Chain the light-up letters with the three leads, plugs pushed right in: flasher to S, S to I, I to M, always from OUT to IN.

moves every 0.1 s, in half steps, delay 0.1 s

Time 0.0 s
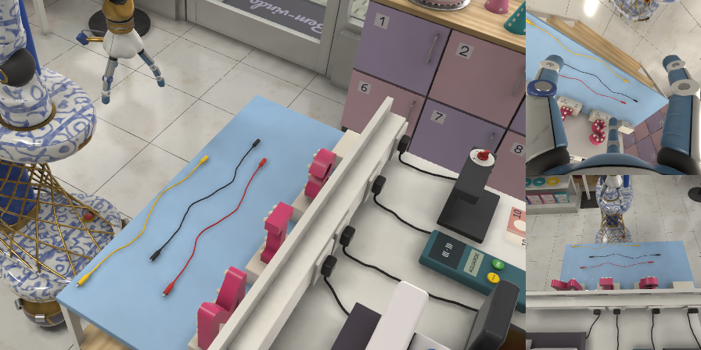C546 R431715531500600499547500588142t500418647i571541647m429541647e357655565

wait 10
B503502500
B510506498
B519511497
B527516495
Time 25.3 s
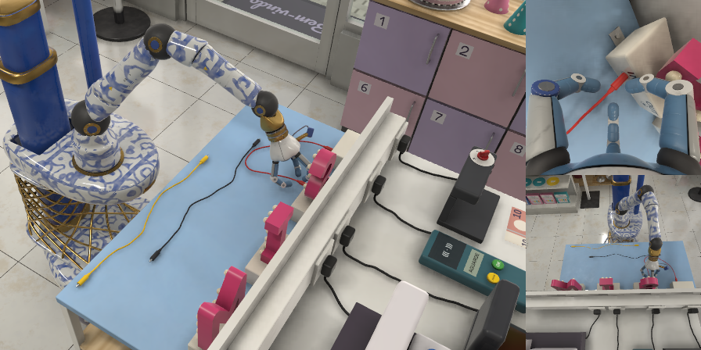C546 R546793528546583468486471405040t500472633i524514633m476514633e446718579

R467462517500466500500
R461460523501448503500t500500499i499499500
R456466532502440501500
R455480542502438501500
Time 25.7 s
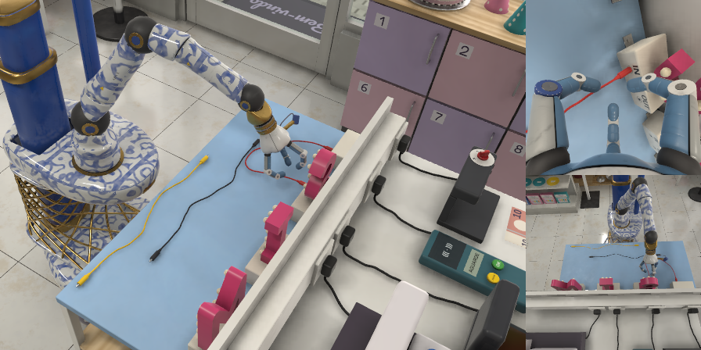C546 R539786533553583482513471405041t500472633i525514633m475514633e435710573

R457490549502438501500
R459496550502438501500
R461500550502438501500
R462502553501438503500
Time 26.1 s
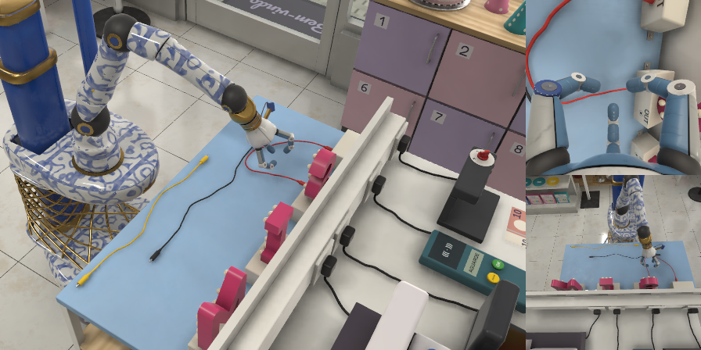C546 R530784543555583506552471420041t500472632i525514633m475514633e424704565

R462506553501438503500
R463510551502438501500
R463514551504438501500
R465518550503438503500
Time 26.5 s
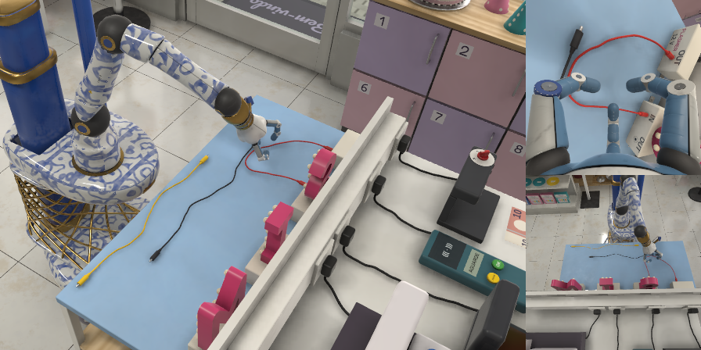C546 R522786555547583528582471450041t500472632i525514633m475514633e421703562

R469526545501442503500
R473532540502448501500
R475538532502462501500
R479540525501480503500
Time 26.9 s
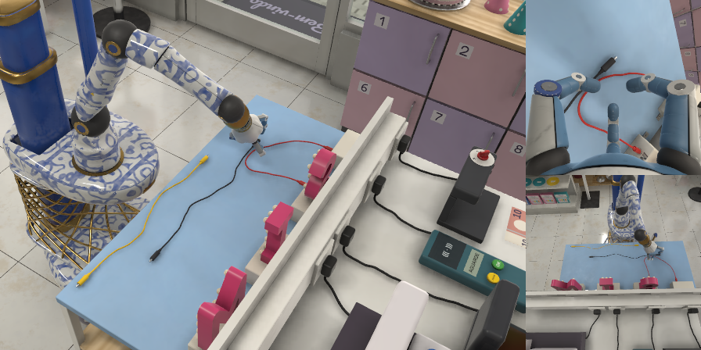C546 R515791565532584545595472485041t500472632i525514633m475514633e424705559

R486526517
R494510506500498500500
hold
hold
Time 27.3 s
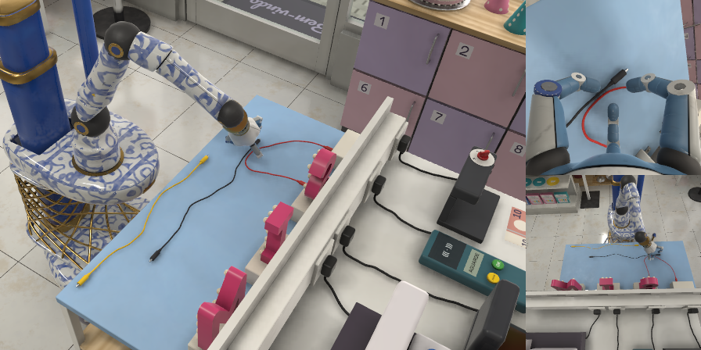C546 R512796567529584546596472490041t500472632i525514633m475514633e425706559

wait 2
R503504503t500505500i496498500m505498500
R508510509
R510518514500502500500i495498500m504498500
R510522516t500503500i496498500m504497500
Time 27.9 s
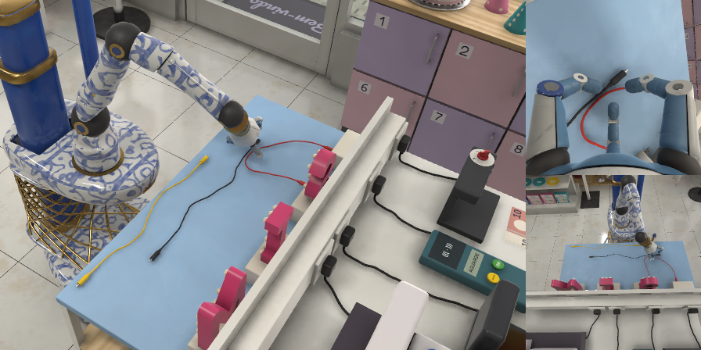C546 R513797568529584546596473490034t500475632i522513633m478513633e426706559

R505522512i496498500m504497500
R503518505t500503500i496497500m504497500
R499510502t500503500i496497500m505497500
R500506500t500504500i496497500m504497500
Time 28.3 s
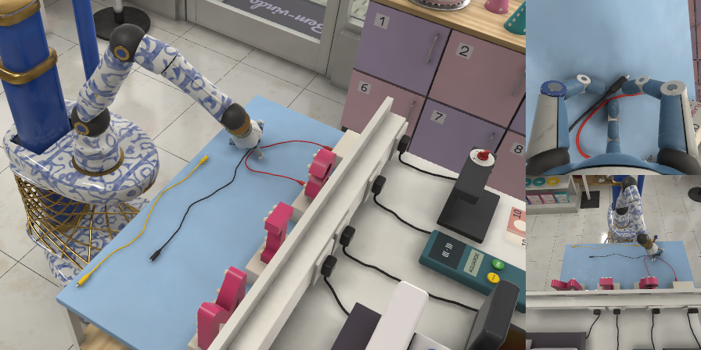C546 R515801571529584546596473490026t500478632i518510633m483510633e428707559

R502506501500500500500i495498500m504497500
Rt500504500i495498500m504497500
Rt500504501i495498500m504498500
Rt500504501i496497500m504498500
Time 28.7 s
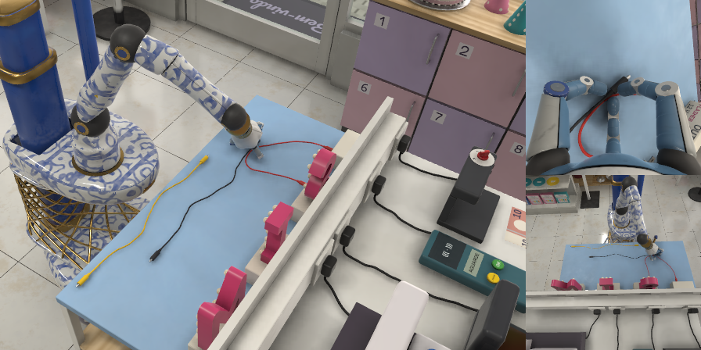C546 R514802571528584546596473489015t500482632i513508633m488507633e429707559

Rt500504500i500499500m505498500
R498502499t500505500i501500500m504497500
R498494499t500505500m504497500
R500482500t500505500m500500499
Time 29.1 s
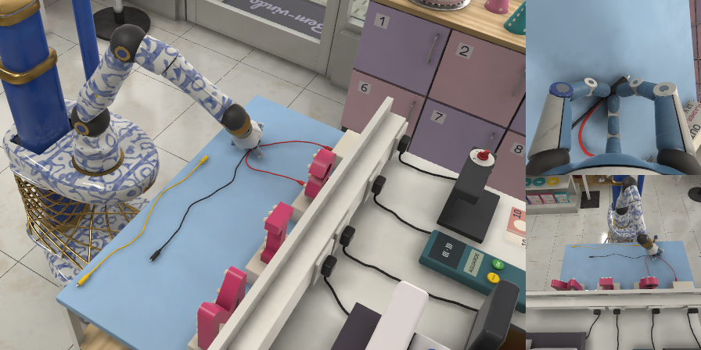C546 R515802570529584546596473489008t500487633i512507633m492505633e429707558

R500468500t500502498i497498498m503497497
R500460500t500504496i493496496m507495494
R500464500t500502498i495497498m506495497
R500472500m506496496
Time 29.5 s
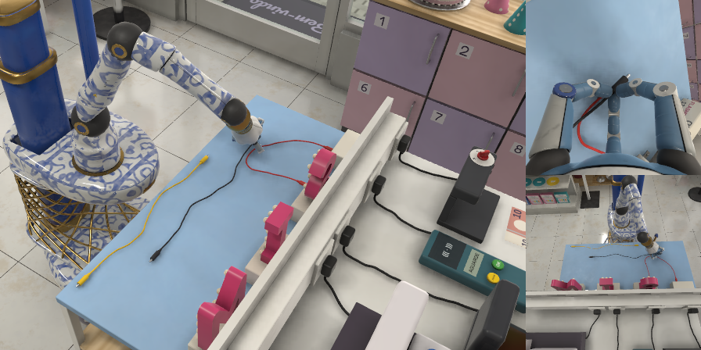C546 R515796571529584546596473489005t500489633i510506631m492506633e426706559

R500486500t500503498i497499500m506495496
R500494500t500504497i497499499m507495495
hold
Rt500505497i498499499
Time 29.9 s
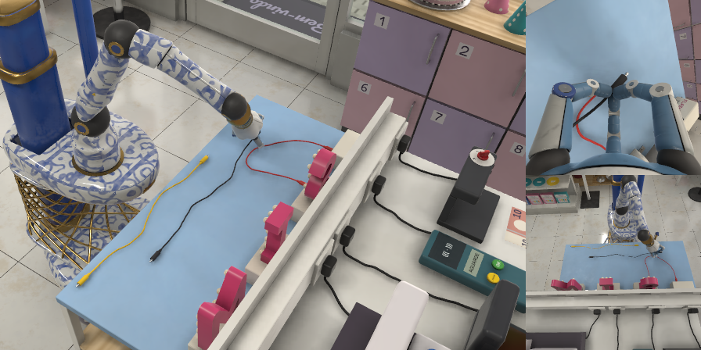C546 R515792571529584546596473489002t500489633i507504630m493505634e425705560

hold
R501498496500504500500t500506496i496498498m508494493
R502494488500512500500t500507495i494497496m510492491
R502488475502522501500m511492491
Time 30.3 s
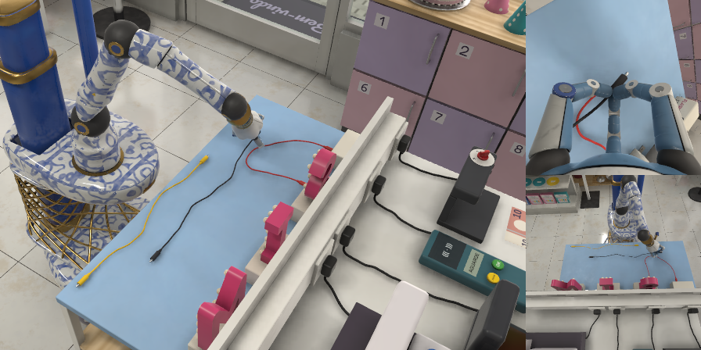C546 R515792570529584546596473488002t500489633i507504630m493506634e425705560

R503482463503536499500
R506480454501546498500t500507495
R506478447501552498500t500508495i494497496m512492490
R506480441501556498500t500509494i492497495m513491489
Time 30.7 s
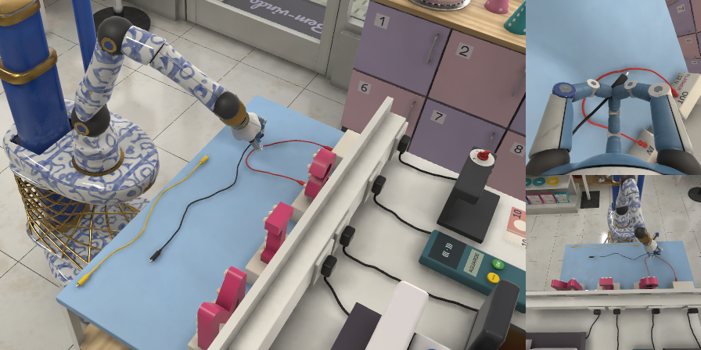C546 R516789563540583539590473466001t500489633i506503630m493506634e420703561

R507484439501556498500t500510493i491496493m514490487
R509488440501556498500
R511492439499558496500t500510493
R509496438499558496500
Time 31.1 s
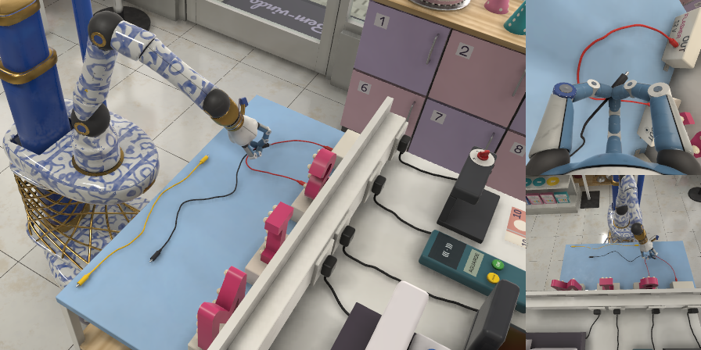C546 R518785550553582520569472433001t500490633i506502630m494506634e415701563

R509502438499556497500
R509506438499558497500
R509510438499558497500
R511514440499558497500
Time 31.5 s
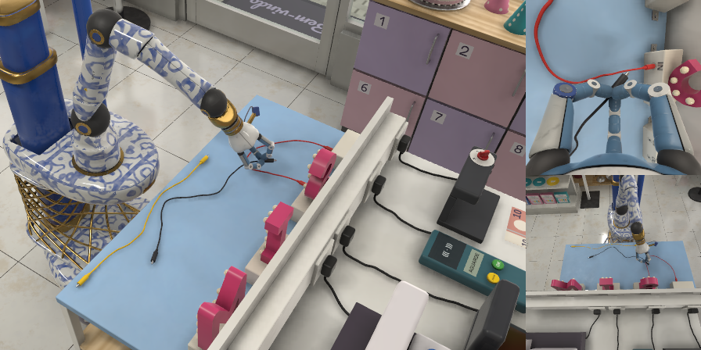C546 R520785536559581497535471411001t500490633i506502630m494506634e414701564

R514518442496558499500e544512533
R520522443496554499500e558518542
R530526445496546499500
R539530445496536499500
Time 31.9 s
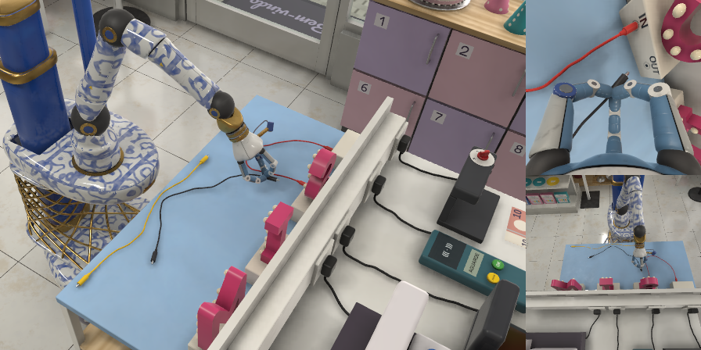C546 R523789523554580473496471404001t500490633i506502630m494506634e422703570

R541530456
R534526471498506499500
R519514485
Ri492496494m514490488
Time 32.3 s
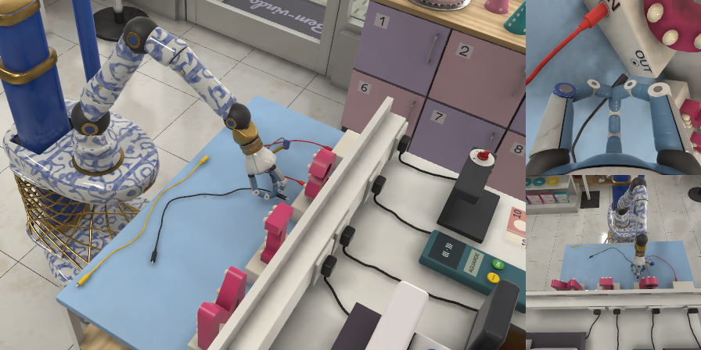C546 R531794513549579464480470407001t500490633i506502630m494506634e435710571

Rt500507495i494498497m511491491
hold
R502500501
R504498499
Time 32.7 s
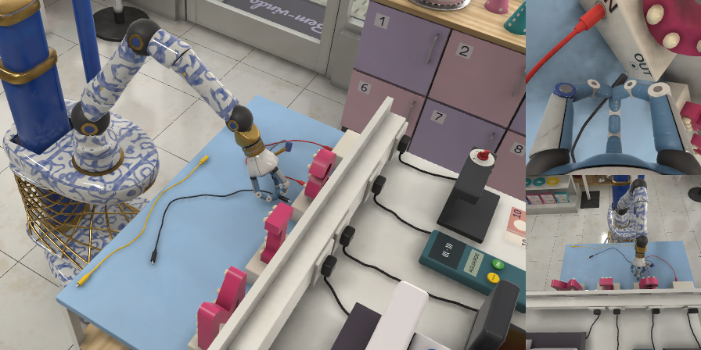C546 R532795513549579464480469407001t500490633i506502630m494506634e436710571

R507498498500502500500t500508495
R508498496
R510500495499502502500
R510500495500502500500
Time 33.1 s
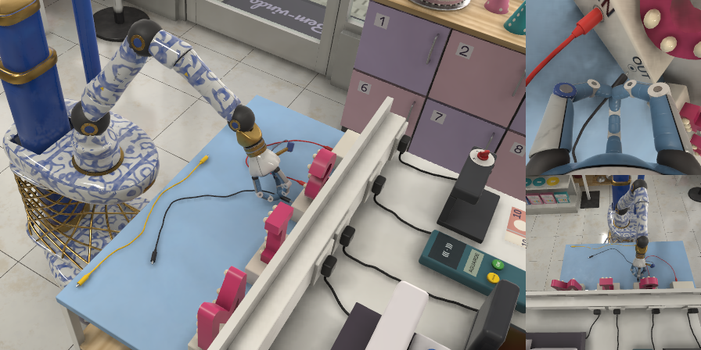C546 R533795513549579463480469407001t500490633i506502630m494506634e437711571

R510500495
R508498494500498500500
R511498493500496500500
R511500493500494500500t500509494i493497495m512491489
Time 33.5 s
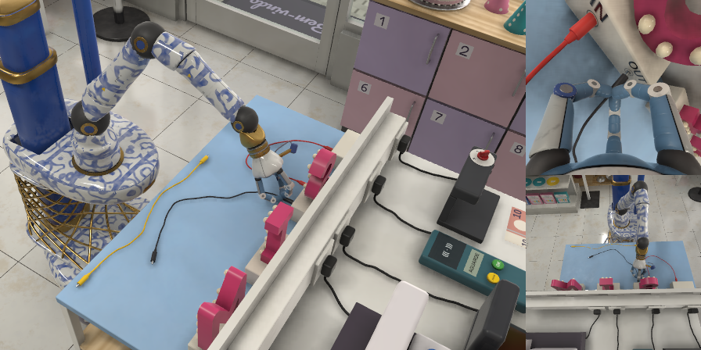C546 R535795512549579463479469407001t500490633i506502630m494506635e439712571

R511500491500494500500t500510493i492497494m514490488
R514500490500496500500t500511492i491496493m515489486
R516500490
R518500491501498498500
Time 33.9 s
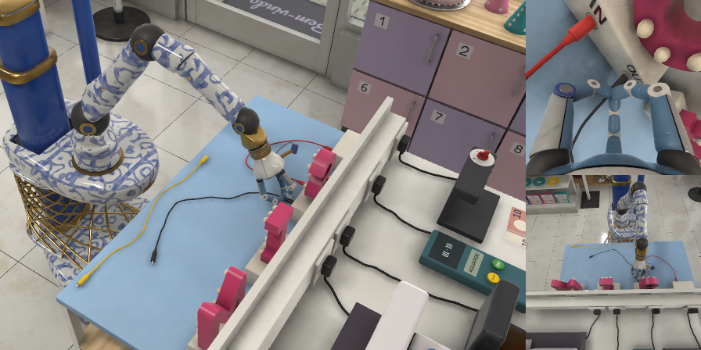C546 R536795511549580465483469406001t500490633i506502630m493506634e440713569

R513500492
hold
hold
R508500496t500510493i492497494m514490487
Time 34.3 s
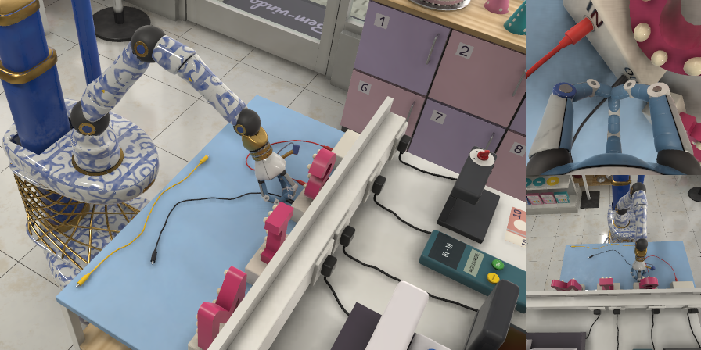C546 R537795510550580466484470406001t500489633i505502630m493505634e440713568

R503500499t500502496i500501498m505496492
R500500500t500490500i512508502m491504497
R497498501t500483501i518512503m483508499
R494492504t500481502i517511504m482509500
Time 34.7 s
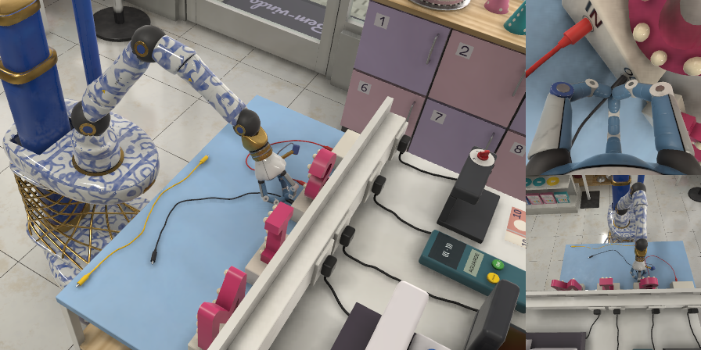C546 R537795510550579466483470406009t500485632i510505629m490506631e440713568

R491486508t500489501i511507502m488507501
R484478510t500497500
R475468513500504500500t500501499m499501500
R456460513499512502500
